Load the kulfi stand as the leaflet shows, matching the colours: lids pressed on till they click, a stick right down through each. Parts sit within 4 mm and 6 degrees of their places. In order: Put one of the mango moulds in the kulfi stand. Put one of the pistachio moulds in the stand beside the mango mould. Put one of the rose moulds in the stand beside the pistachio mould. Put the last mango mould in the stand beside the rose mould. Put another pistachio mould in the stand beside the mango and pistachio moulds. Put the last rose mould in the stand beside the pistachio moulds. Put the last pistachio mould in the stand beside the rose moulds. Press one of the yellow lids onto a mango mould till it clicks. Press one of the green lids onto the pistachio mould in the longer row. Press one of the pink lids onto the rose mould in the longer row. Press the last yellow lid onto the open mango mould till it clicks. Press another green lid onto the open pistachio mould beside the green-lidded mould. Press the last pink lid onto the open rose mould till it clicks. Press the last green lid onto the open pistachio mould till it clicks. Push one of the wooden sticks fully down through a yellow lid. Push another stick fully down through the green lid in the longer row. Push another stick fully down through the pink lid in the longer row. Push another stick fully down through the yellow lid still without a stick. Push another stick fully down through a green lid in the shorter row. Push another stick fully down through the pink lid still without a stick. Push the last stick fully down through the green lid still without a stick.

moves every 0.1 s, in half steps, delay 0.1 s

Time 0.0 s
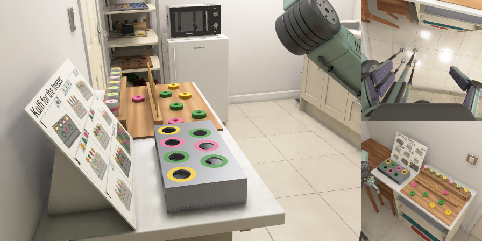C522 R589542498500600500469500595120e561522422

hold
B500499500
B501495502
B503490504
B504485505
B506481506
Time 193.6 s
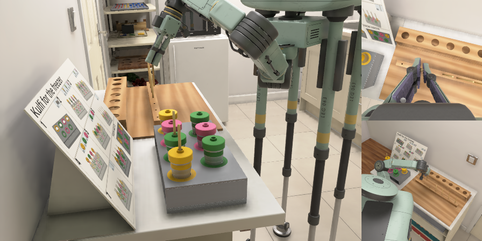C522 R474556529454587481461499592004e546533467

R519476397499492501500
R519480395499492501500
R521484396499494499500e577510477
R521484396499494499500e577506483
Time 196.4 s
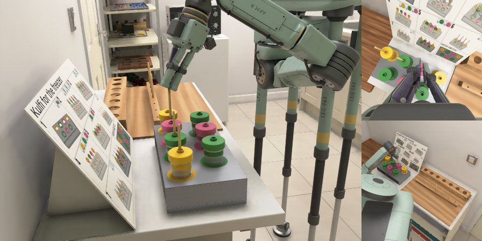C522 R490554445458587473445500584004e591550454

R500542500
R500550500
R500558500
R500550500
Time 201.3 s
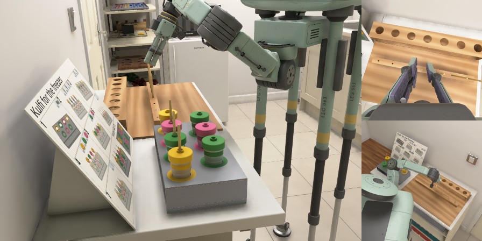C522 R469563559453587483467500595022e525529485

R500512500
R500506500
hold
hold
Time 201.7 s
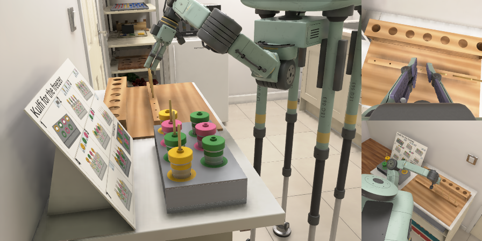C522 R469567559452586484468500595022e525531484

hold
R503512500
R503526500
R501544499
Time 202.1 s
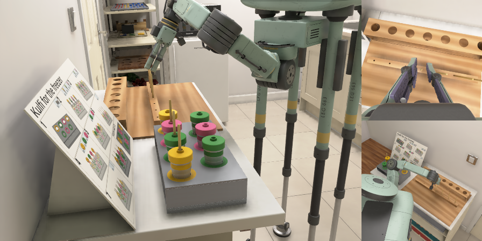C522 R469569559452586484468500595022e525531484

R501552499
R500552500
R500544500
R500534500
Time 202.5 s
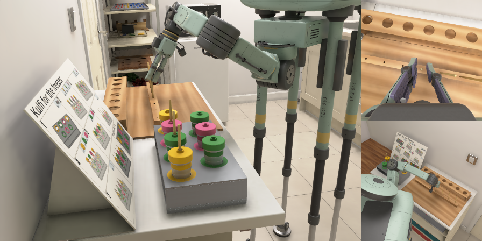C522 R469579559452586484468500595022e523535482

R500522500500500500478
R500512500
hold
hold
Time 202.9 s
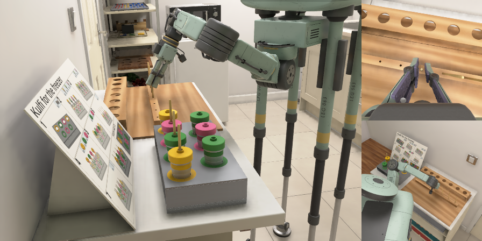C522 R469583559452586484468500595010e523536482

hold
R500482500e500502500
R500460500
R500440500
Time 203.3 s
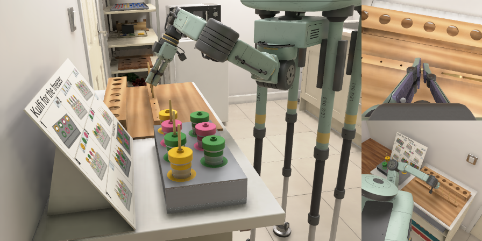C522 R469581559452586484468500595004e523537482

R500426497
R502432490
R504440477
R509448451
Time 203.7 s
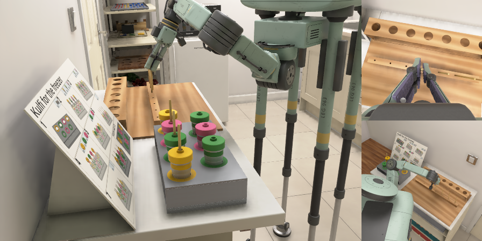C522 R469567557452586484468500595004e525532483

R515454423
R519462403
R521468396499500499500e559532440
R519472392
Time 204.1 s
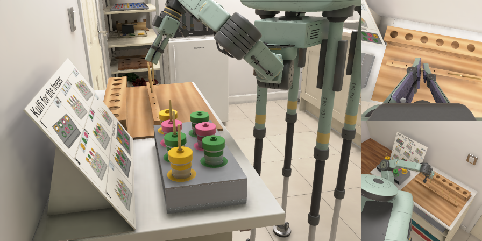C522 R473557540452586485468499595004e535533474

R521476390
R521478390e589512455
R521478390e592510461
R522478389500500500500e594508469
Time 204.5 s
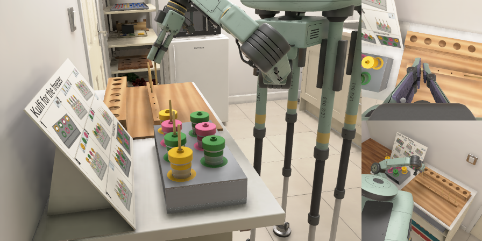C522 R477552517452587484468500595004e551540462

R521480388e591510475
R522480389e581512482
R522480392e581504490
R521482393e571504494
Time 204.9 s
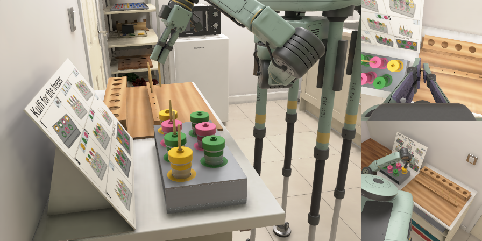C522 R482547493452587485469499595004e570542456

R519482395
R519486409
R514490421
R510494444
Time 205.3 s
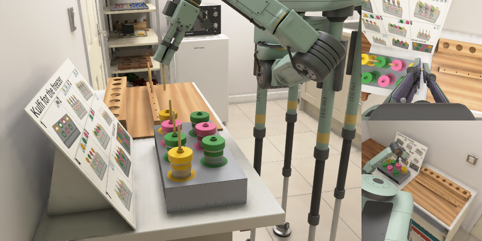C522 R486544472452587485469500595004e581545455

R507502463
R504514480
R500524494
R500522500
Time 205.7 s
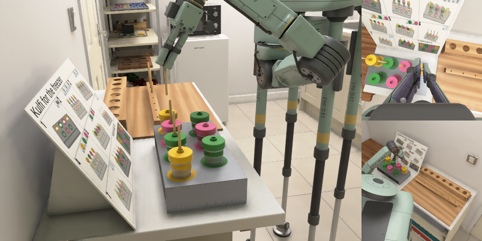C522 R487545465452587484468500595004e584548454

R500514500
hold
hold
hold
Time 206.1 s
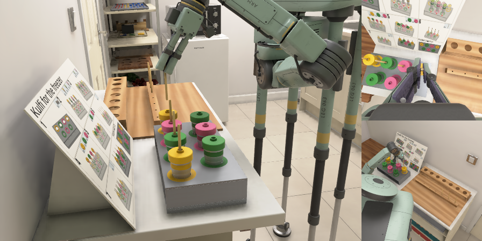C522 R487548465452586484468500595004e585550453

R500516503e515496502
R500532503e528494504
R500538500e525504501
R501538499
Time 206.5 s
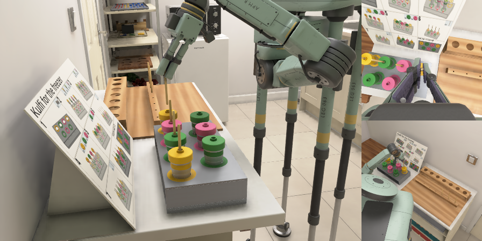C522 R487552465453587484468500595004e588549454

R501540499
R500542500
R500550500
R500556500
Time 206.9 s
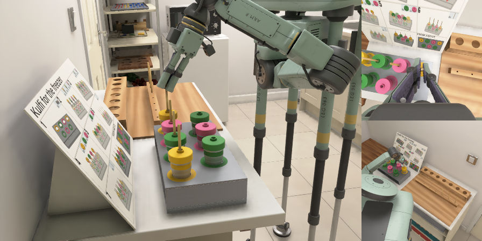C522 R487561465452586484468500595004e591553453

R500550500
R500540500
R500526500
R500516500
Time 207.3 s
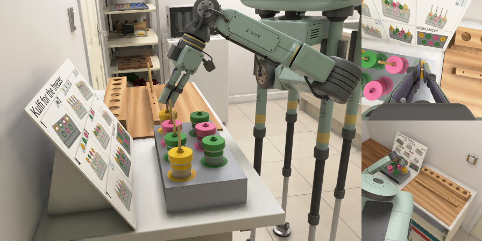C522 R487571465452586484468500595004e593559452

R500508500
hold
hold
R500502500500500500516
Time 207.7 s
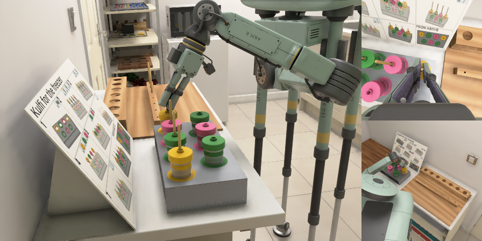C522 R487572465452586484468500595004e594561452

hold
hold
hold
hold
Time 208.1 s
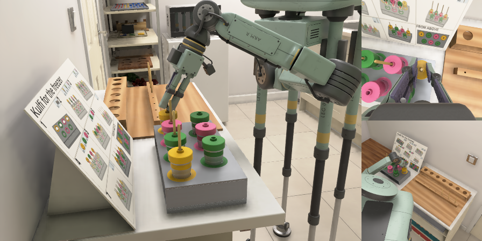C522 R487573465452586484468500595022e594561452

hold
hold
hold
R500482500
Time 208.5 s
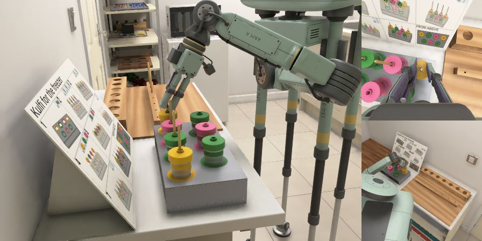C522 R487573465452586484468500595022e594561452

R500460500
R501438501500502500500
R500426503500504500500
R495426515500506500500
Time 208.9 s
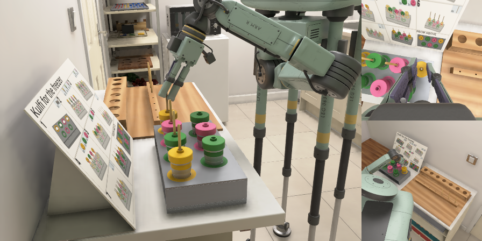C522 R487563465452586485469500595022e592556452

R492438535500508500500
R486456567500508500500
R481472594500508500500
R479488607500508500500
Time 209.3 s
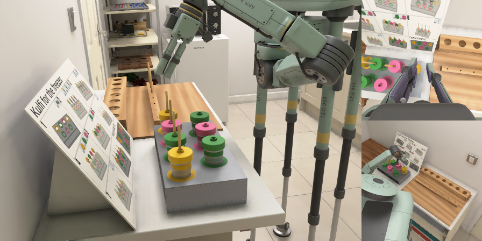C522 R485551476451586487475500597022e587547454

R479498610500508500500
R478504611500506500500
R479508612501506499500
R479512610503506500500e438472519
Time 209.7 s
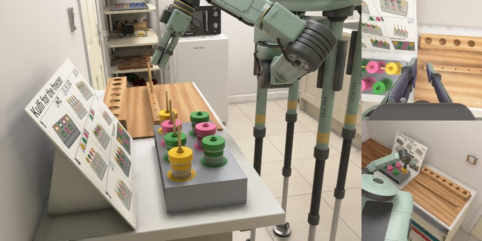C522 R481551500451587489479501598022e577539457

R479514612501506501500e417490517
R478514611500506500500e411488522
R478514614500508500500e404490529
R479514610e405492536
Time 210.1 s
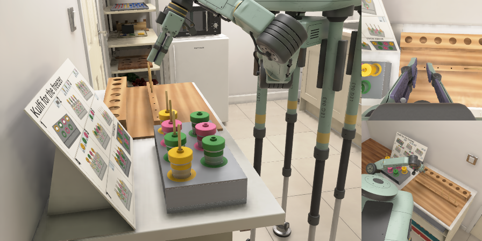C522 R476554524451587491483501599022e561534462

R479516610501504501500e401498543
R478516608501504501500e402498550
R479516612501506499500e407492559
R479516607501506499500e408500566
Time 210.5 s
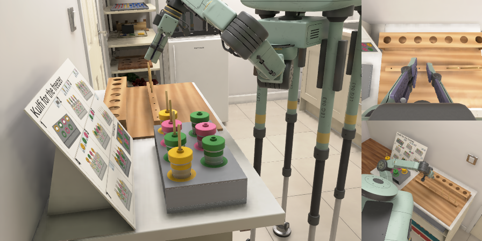C522 R471557547450587493487500599022e539533471

R481516605501506501500e418500568
R481516597501506501500e430502565
R485514577501506501500e436516557
R489512559500506500500e450518544
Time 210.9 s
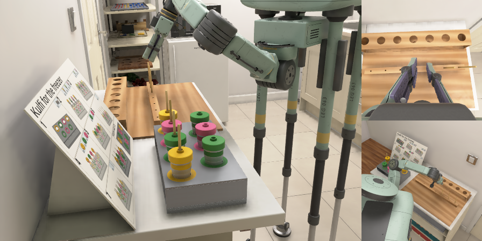C522 R468560569451587495491500600022e522532486

R492514538500506500500e472510526
R496518520e488510508
R500526506
R500524500
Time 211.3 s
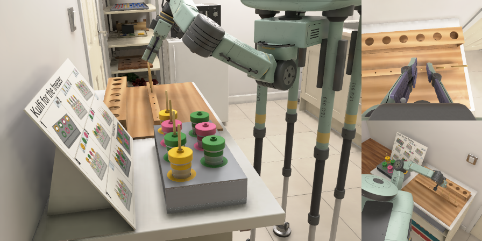C522 R466564576451587497494500600022e514535493

R499514499
hold
hold
hold
R501512499
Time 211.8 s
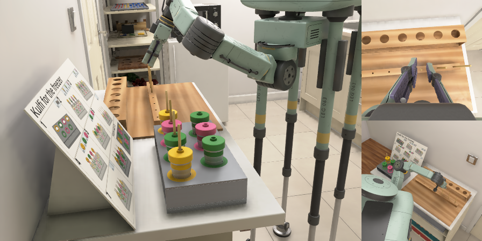C522 R466567576450587497494500600022e514536492

R503528497
R501544499
R501554499
R500552500
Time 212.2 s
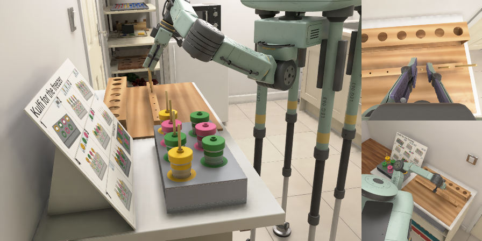C522 R466572576450587497494500600022e514538491

R500544500
R500534500
R500522500500500500478
R500512500
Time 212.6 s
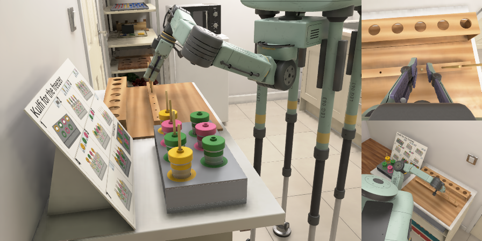C522 R466582576450587497494500600022e513542490

R500506500
hold
hold
hold
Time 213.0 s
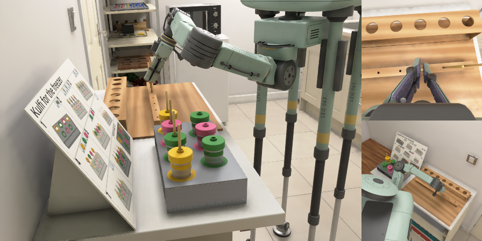C522 R466583576450587497494500600005e513542489

hold
hold
R500482500
R500460500
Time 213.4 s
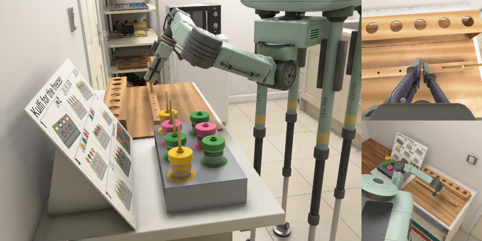C522 R466583576450587497494500600004e513542489

R500438500e504480507
R500424500e505476509
R501424499500498500500
R502432496499496501500
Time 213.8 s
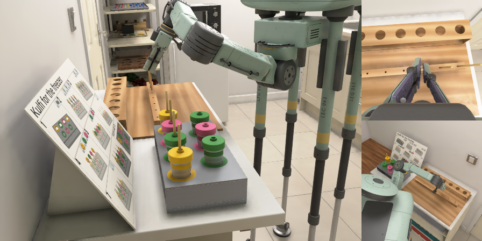C522 R466571576450587497494500600004e514538491

R506448478499494501500
R514464454500492500500
R523478424500490500500
R527484406500488500500
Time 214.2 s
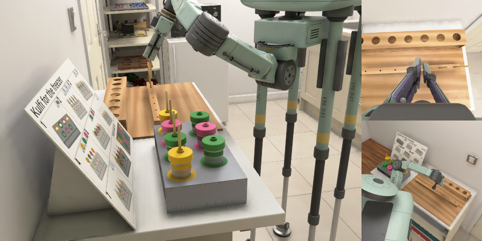C522 R468560571450586495490500599004e518533489

R531488395500486500500e555524430
R532488391499484499500
R532490394499484499500
R532488394499482499500e591498442
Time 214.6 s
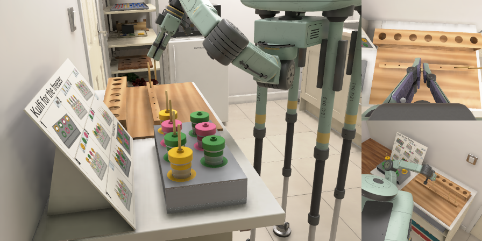C522 R474556549450586491480499598004e530538475

R532490394499482499500e597496448
R534488392499482499500e602496454
R534490392500480500500e603498461
R532488394500480500500e596504468
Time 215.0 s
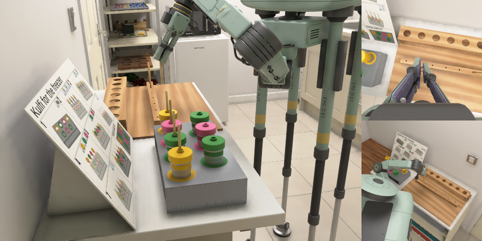C522 R481554526452587484468500595004e550538463

R534488392499480499500e603498478
R532490394499480499500e594502484
R532488391499480499500e595500491
R532488391500480500500e593498498
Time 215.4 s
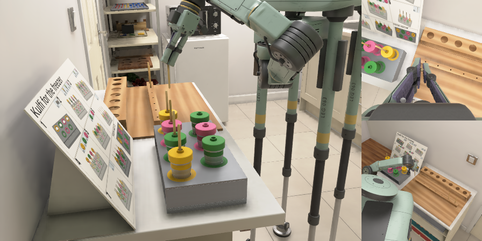C522 R488552503455587478455500589004e571539458

R534488392500480500500e579504500
R533488395500482500500
R532488394499482499500e562504505
R532488394497480500500e567490514
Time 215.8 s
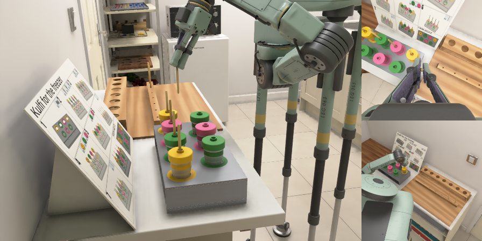C522 R496549480459587472443499582004e588541457

R533488395499480501500e556496513
R532488394499482501500
R532490391500484500500
R532488394499484499500
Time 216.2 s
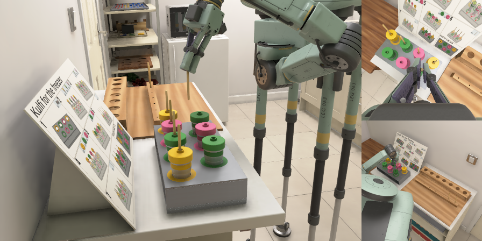C522 R503547457463587467432499573004e600541459

R532488394497484500500
R532488396497484500500
R530490403499488501500
R524492417500492500500
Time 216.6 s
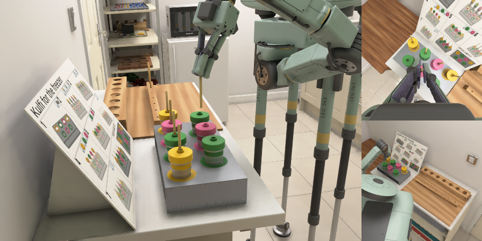C522 R510544434467587463424500565004e604543459

R519498436499492499500
R512504454497492500500
R505518476
R500526492500498500500
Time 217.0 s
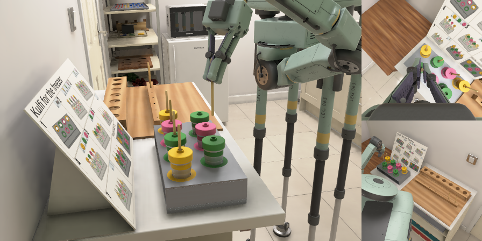C522 R514543420470587461420500561004e604543459

R500524500
R500514503
R500506500
R500502500
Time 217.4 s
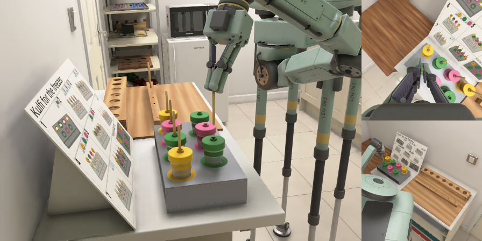C522 R514548419470587460420500560004e606546459

hold
hold
R500514500
R497530500
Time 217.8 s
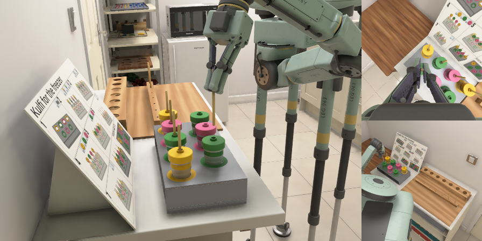C522 R514548419470587460420500560004e606546459

R497538500499500501500
R499538499
R500538500
R500542500
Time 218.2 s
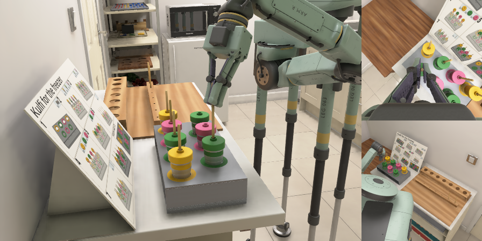C522 R514556418470586460420500560004e608550458

R500550500e510534493
R500556500
R500552500
R500542500
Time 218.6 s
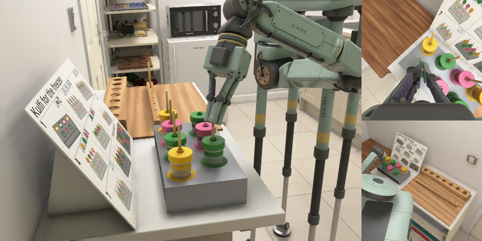C522 R514567418470586460420500560004e610556457

R501528501
R500518500
hold
hold
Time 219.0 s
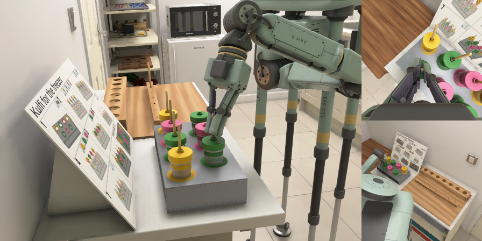C522 R514572419470586460420500560004e612560457

hold
hold
R500504500500500500516
hold
hold
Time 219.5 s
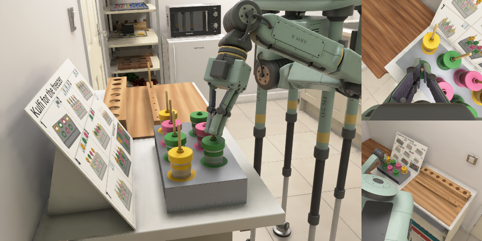C522 R514573419470586460420500560007e612560457

R500498500
hold
hold
hold
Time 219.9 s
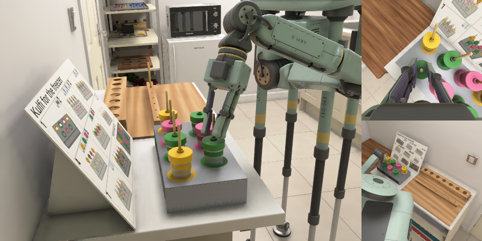C522 R514573419470586460420500560022e612560457

hold
hold
hold
R500482500
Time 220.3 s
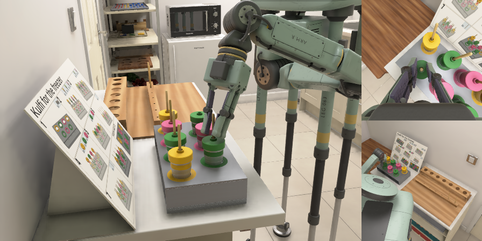C522 R514573419470586460420500560022e612560457

R500462500500502500500
R500444500500504500500
R498436504500506500500
R492438521500510500500
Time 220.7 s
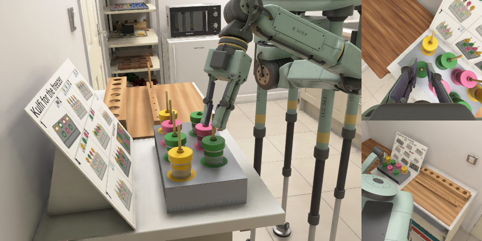C522 R514566418469586460421500561022e611556457

R487448542500514500500
R481462570500516500500
R473474591500516500500
R468484604500516500500e479486498
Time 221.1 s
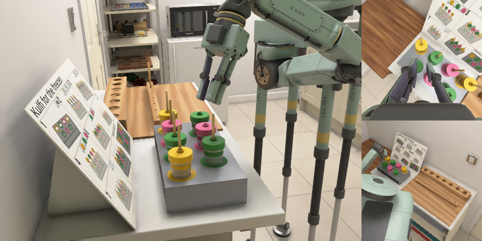C522 R512554427465586463427500568022e609550458

R466490608501514499500e475486496
R468496609501512499500e473482498
R468498609500512500500
R469500605500512500500
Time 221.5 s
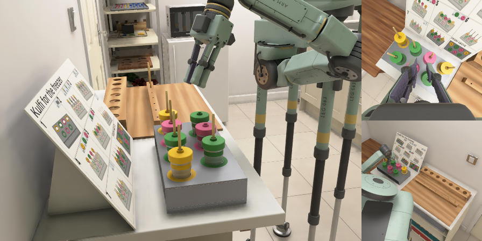C522 R505552450462586467434500575022e604546458

R468502606501512499500
R468504609503512500500
R469504608501514501500
R469504605500516500500
